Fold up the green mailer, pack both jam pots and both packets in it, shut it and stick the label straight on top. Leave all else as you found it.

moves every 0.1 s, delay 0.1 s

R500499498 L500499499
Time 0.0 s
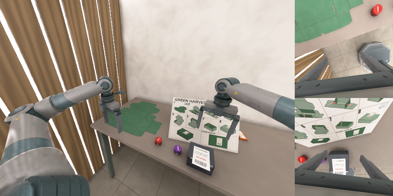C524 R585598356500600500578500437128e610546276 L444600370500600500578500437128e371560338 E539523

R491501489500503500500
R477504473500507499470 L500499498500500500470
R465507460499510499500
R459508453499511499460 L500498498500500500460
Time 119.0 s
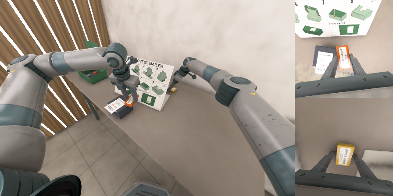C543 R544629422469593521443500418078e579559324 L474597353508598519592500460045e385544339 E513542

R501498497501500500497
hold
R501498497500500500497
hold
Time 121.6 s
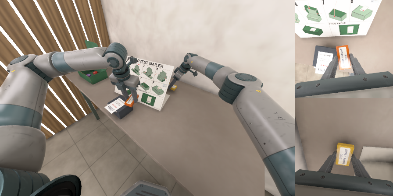C543 R545619422470593522443501418057e581553323 L474597353508598519592500460045e384544339 E513542

R499460497500500501497
R500475497500500500497
R501489497500500500497
R501497498500500500497
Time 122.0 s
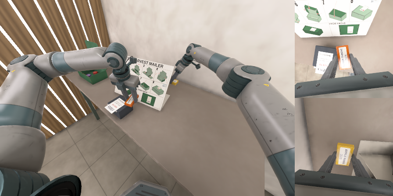C543 R544609422469593522443500418057e581547323 L474597353508598519592500460045e385544339 E513542

R501499498500500500497
R500499498500500500497
R500499497500500500497
R501498497500500500497
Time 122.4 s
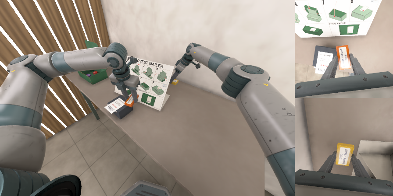C543 R544609422470593521443500418057e580547323 L474597353508598519592500460045e385544339 E513542

R503498496500500500497
R510496489500499499497
R521493480500499498497e534489489
R536489466500498496497e556483480
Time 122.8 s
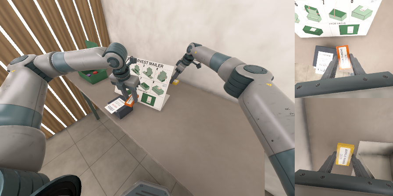C543 R547608420471593521444501417057e586546321 L474597353508598519592500460045e385544339 E513542

R548485455500497495497
R554483446500497494497
R554483441499497493497
R548485435499497492497
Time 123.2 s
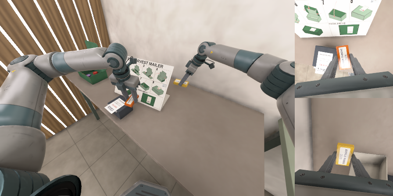C543 R564603403477595521446505416057e611538309 L473597353508598519592500460045e384544339 E513542

R539486430499496492497
R526489425499496492497
R515492421498496492497
R505495419498497493500e534483459
